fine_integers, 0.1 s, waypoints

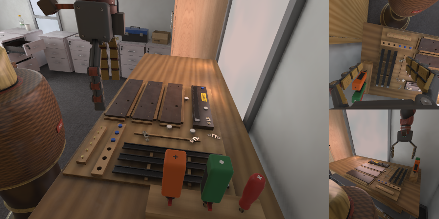R 437 -244 289, -2 0 -100, 6 100 0, 130. Base. Camera 494 -615 487, 18 81 -55, 98 -17 6
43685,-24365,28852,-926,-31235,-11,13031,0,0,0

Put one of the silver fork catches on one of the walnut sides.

46892,-20518,23628,-5471,-30303,-127,8461,-3,3,-1
